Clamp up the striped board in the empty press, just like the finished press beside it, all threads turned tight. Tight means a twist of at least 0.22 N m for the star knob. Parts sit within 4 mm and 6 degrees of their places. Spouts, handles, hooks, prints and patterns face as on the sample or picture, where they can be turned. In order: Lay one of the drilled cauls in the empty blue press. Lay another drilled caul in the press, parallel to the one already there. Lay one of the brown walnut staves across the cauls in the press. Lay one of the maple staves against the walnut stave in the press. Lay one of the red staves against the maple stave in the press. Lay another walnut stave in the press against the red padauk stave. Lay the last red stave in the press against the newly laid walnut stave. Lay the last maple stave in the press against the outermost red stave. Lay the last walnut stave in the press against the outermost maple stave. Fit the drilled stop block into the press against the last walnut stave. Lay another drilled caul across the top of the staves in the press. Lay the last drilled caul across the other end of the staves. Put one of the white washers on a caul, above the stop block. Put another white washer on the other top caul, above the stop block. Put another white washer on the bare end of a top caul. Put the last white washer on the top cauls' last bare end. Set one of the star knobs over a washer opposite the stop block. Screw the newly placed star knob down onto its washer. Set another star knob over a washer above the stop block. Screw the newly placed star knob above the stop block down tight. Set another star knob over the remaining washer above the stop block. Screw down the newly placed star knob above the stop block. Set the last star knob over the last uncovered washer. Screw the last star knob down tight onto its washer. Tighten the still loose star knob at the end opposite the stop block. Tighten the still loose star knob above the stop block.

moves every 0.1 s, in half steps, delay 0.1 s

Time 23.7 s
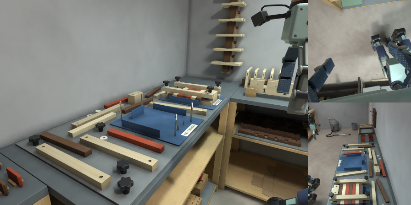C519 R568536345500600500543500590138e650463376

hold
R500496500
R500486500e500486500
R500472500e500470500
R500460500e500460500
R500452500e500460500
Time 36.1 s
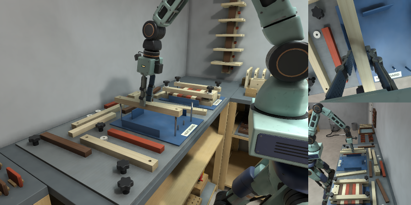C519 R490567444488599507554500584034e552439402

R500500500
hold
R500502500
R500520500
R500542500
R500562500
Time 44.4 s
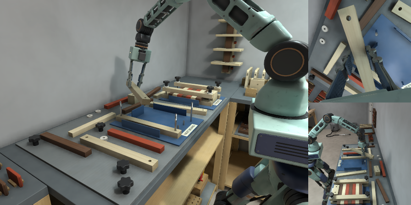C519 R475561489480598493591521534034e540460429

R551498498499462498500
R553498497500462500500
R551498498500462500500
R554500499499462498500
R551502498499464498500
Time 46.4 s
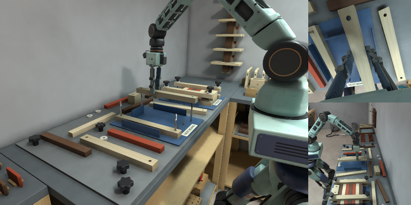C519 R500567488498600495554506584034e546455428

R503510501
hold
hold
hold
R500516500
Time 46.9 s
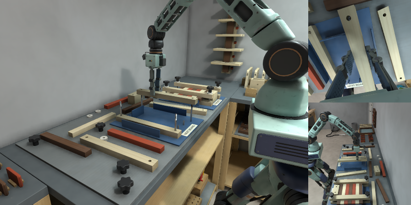C519 R500569488498600495554505584034e545455429

R500534500
R500554500
R500562500502500499500
R500568500
R497562499
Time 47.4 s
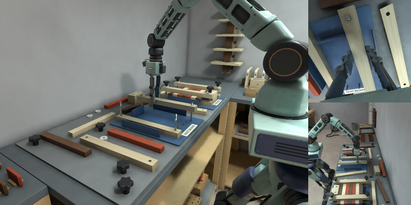C519 R500581488499600495554504584034e542461433

R500548500
R502534499
R502520499
R500514500
hold
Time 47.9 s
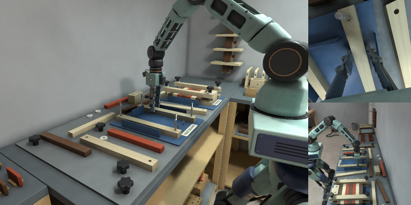C519 R500592488499600496554504584034e540466435

R500506500
hold
hold
R500506500500500500510
hold
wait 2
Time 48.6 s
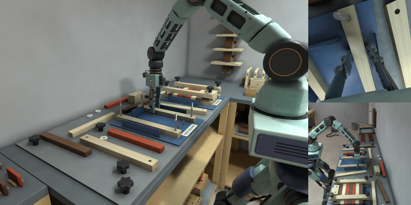C519 R500593488499600496554504584043e539466435

R500488500
R500470500
R493452494
R483440485
R465444469501500502500
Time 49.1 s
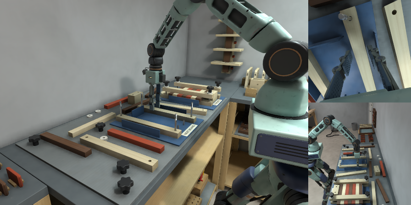C519 R499585487499600496554504584044e541461432

R446462449
R431474434503498501500
R423478431503498503500
R425478432503500503500
R425480432503500503500
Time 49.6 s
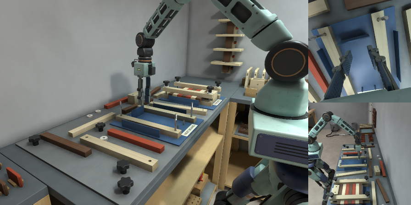C519 R483576472497600498553503584044e536457420

R425482430503498503500
R425482432
R425484432502498504500
R425488430
R427496429503500503500
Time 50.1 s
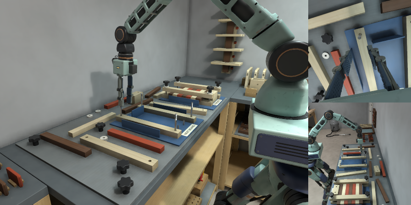C519 R462571453494600501552502585044e529458409

R425506432503500503500
R423512431503498503500
R425514432502498504500
R425516430502498506500
R425516430
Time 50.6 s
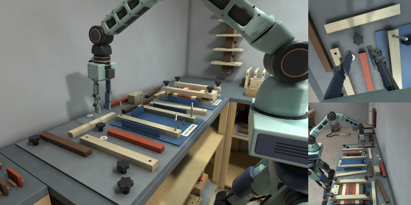C519 R441573434492600504551501586044e519466400

R425516432503500503500
R425516432504500505500
R428518433504498505500
R429520435
R444524450502500504500
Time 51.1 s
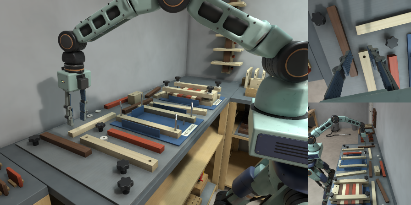C519 R421577414490599507551499586044e508482391

R469526472
R486518487
R494508496
hold
R501500502
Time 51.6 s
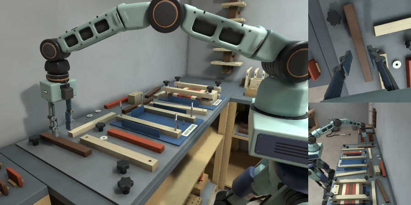C519 R414582408488599508551499586044e506488389

hold
hold
R500518500500498500500
R498536501
R497550503
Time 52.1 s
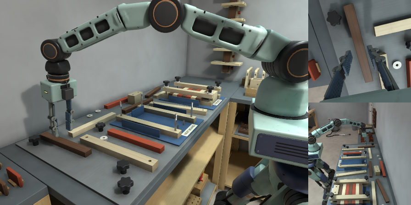C519 R414583409488599507550500587044e506489389

R497550503
R498540501
R497526499
R500512500
R500504500
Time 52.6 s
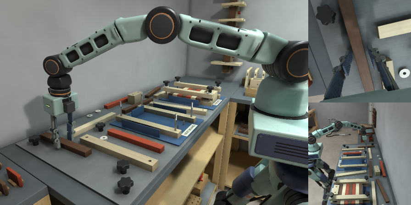C519 R414595409488599507550499587044e504496390

hold
hold
R500500500500500500460
R500500500500500500460
R500500500500500500460
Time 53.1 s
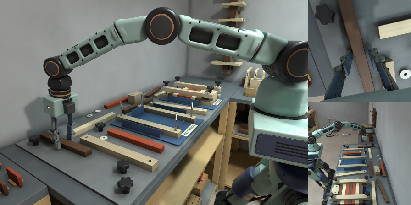C519 R414595409488599507550499587032e504496390

R500500500500500500468
hold
hold
R500496500
R500478500
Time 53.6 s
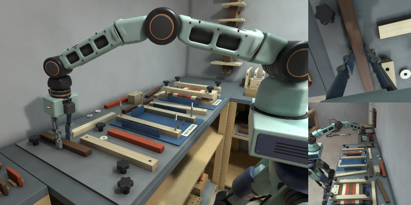C519 R414595409488599507550499587029e504496390

R503456501
R509442507500494500500
R520438516500488500500
R537450532500478500500
R554468545500470500500
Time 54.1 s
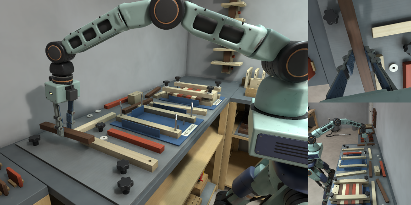C519 R418582413487599506541500591029e509482392

R561478552499466498500
R563480551499462498500
R563482551499462498500e539450536
R563484551500464500500e539456536
R560484550500464500500
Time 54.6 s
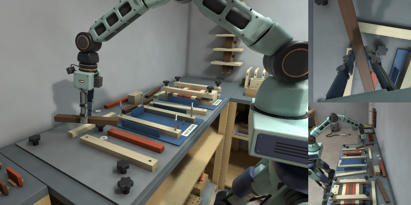C519 R434577426486599502511500599029e517468400

R561484552501464497500
R564484553501464497500
R561486552499464498500
R561488552500462500500
R561488552500464500500
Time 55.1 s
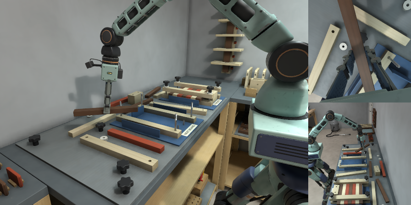C519 R452573441486599496473500596029e531458414

R563486551499464498500
R563488551499464498500
R563492551500462500500
R563496551500462500500
R562502554500464500500
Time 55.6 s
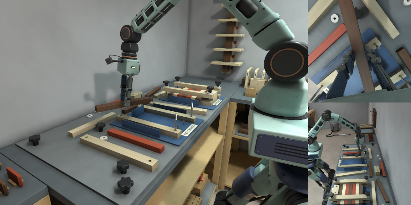C519 R470570455488599492441500581029e543454424

R561512552499464498500
R563516551501464497500
R558516549502466499500
R548520541500472500500
R534526529500480500500
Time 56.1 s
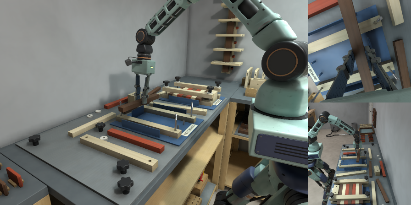C519 R486574469492599488419500558029e551456434

R517530515502490499500
R506530504
R500518500500500500500
R500506500
hold
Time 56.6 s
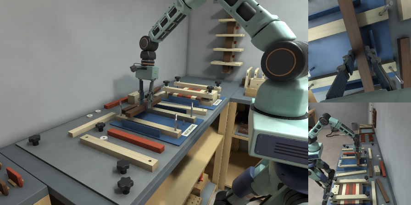C519 R488580471493599488416500554029e550459437

hold
R496508502
R493520505500498500500
R493524505
R493522505
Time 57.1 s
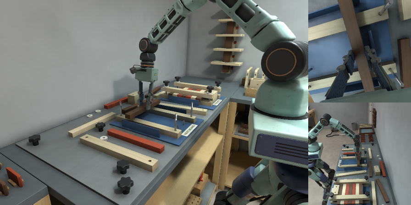C519 R487584471493599488416501554029e549461439

R497518503
R500516500
R500510500
R500502500
hold
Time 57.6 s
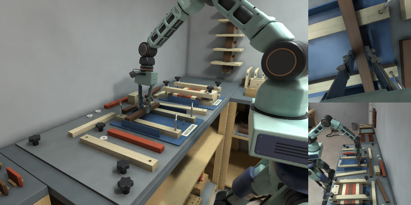C519 R486587472493599488416500554029e548463440

hold
R500502500500500500510
R500502500500500500506
hold
hold
R500488500
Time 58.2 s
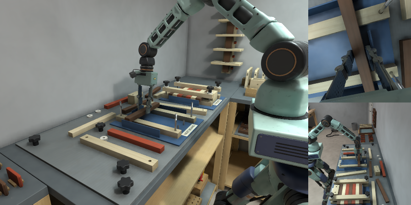C519 R486587472493599488416500554035e548463440

R500468500
R488446497
R469432489
R445428484
R428432478
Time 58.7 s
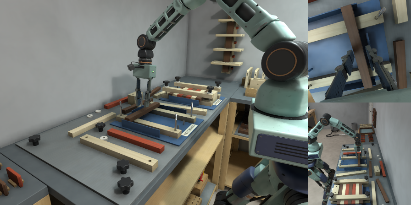C519 R483577471492599488416500554035e549459436

R417446474
R408462472
R401482470
R401500470
R402520470
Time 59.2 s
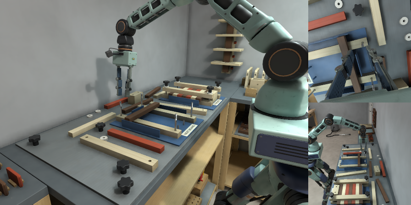C519 R457564463493599488416501554035e533468431

R410542473
R416558475501498502500
R422562479
R436556482
R459548489
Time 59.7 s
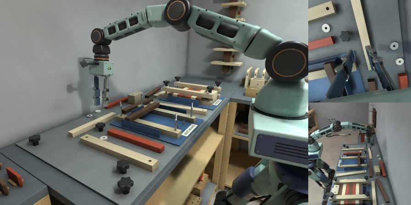C519 R436575456494599488415501553035e519488428

R480530498
R494512500
hold
hold
hold
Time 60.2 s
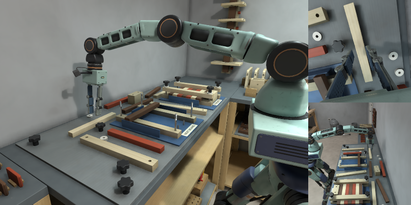C519 R431582455493599488415500553035e514499427

hold
R497516499500502500511
R497536497
R497548497
R499548498
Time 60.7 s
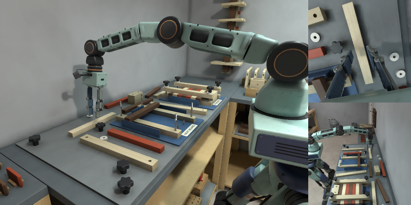C519 R430586454493599488416500554045e514501427

R497540499
R499530498
R499514498
hold
hold
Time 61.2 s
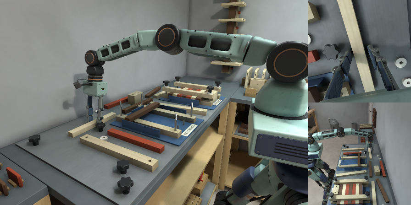C519 R430595454493599488416500554046e513506427

hold
R500500500500500500460
R500500500500500500460
R500500500500500500460
R500500500500500500462
hold
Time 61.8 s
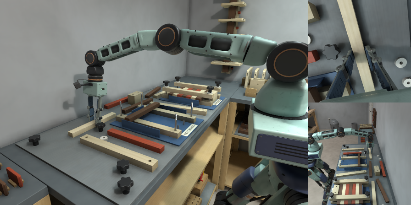C519 R430595454493599489416500554030e513506427

hold
R500488500
R500466500
R500434500
R500406500
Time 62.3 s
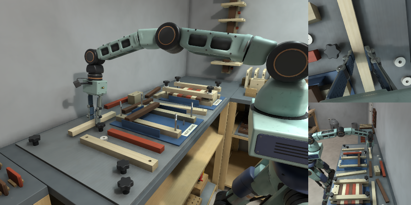C519 R430590454493599489416500554029e514501427

R500392500
R500388500
R502404499
R502428499
R500458500
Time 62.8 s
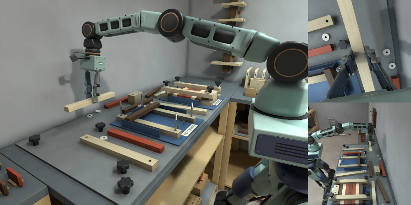C519 R430563454492599489416500554029e514494424

R500484500
hold
hold
hold
R500498500 B499499500
B499496500
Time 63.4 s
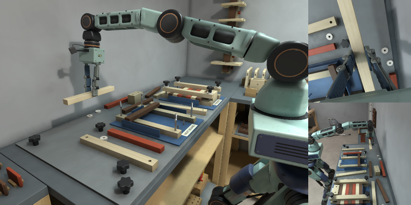C519 R430560454493599488416500554029e514495424

B499491500
B498487500
B498483500
B497479500
B497475500
